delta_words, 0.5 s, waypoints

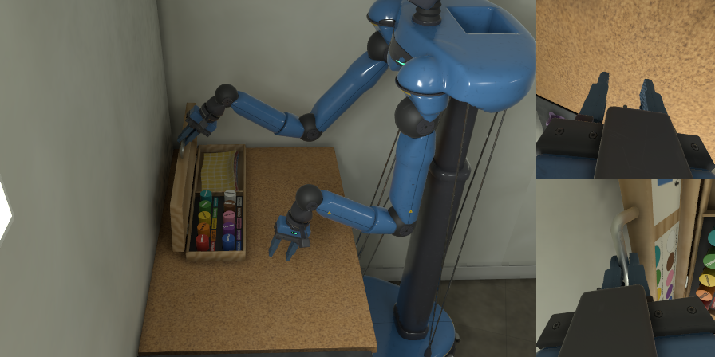R -279 1070 1636, -68 74 -2, 74 68 2, 12. L 42 1219 1248, -34 94 -1, 94 34 4, 44. Base. Camera 2154, 0 60 80, 100 -1 0

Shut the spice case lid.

R right 59 down 8 away 2 tipaway 0 close 3 L right 0
